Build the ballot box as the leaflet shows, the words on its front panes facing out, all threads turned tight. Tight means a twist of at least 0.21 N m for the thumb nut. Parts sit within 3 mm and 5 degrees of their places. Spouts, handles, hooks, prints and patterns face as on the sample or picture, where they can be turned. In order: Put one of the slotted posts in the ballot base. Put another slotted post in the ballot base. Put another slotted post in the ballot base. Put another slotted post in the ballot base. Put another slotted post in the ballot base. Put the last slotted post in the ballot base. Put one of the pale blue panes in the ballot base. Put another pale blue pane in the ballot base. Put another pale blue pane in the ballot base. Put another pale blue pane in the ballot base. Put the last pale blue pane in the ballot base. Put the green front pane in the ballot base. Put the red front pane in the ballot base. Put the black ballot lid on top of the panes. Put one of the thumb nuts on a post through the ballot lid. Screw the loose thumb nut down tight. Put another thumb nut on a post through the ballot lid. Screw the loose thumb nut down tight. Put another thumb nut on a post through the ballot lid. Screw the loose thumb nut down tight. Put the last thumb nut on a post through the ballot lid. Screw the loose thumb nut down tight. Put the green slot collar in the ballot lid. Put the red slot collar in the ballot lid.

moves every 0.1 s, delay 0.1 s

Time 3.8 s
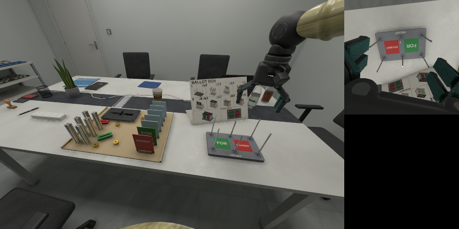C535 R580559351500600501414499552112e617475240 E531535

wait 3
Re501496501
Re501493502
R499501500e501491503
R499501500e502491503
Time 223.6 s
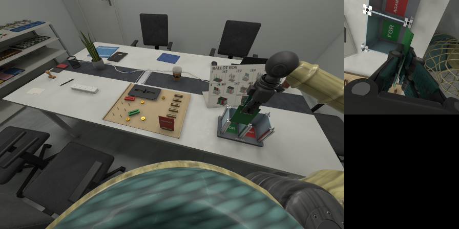C551 R593613350499600502471501404003e680582270 E485551

hold
hold
R498501500
R498504500501500502500
R499505500
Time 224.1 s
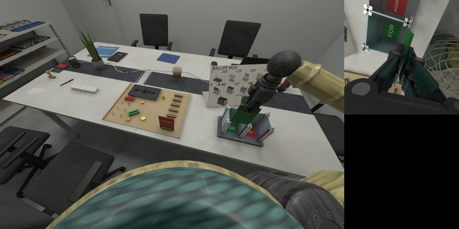C551 R594613350499600502471502404003e681583269 E485551

R499505500
R498504500
hold
hold
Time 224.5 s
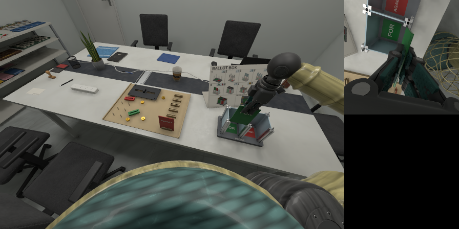C551 R594614350498600503471502404003e681583269 E485551

R497504501
hold
R497504502
R496504502
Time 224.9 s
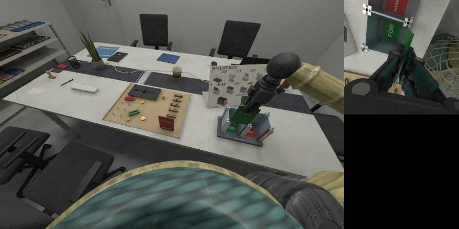C551 R594614350498600503471502404003e681583270 E485551

hold
hold
hold
hold
R496504502
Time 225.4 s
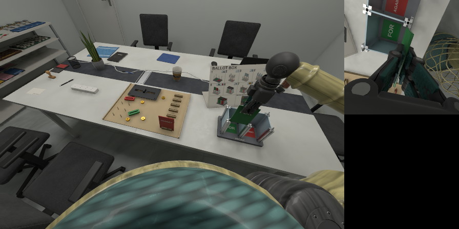C551 R593614350499600502471502404003e681583270 E485551

hold
R495504502
hold
R496505502
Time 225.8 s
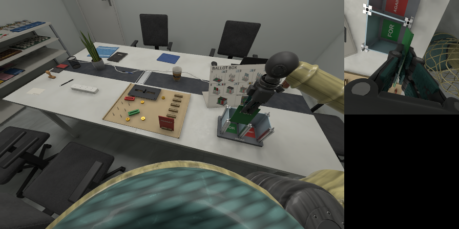C551 R593613350499600502471502404003e680582271 E485551

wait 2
R497503501
R498500500
R499498499
R500495499
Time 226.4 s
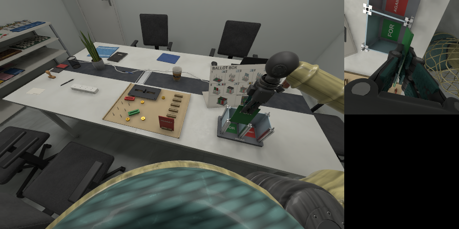C551 R593613350499600502471501404003e680583270 E485551

hold
hold
hold
R498502500
R498505500501499502500
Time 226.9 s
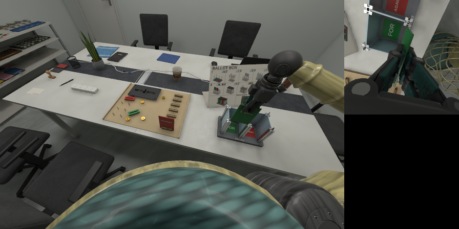C551 R594612350497600503471502404003e681583269 E485551

R498507500
R498509500
R498510500
hold
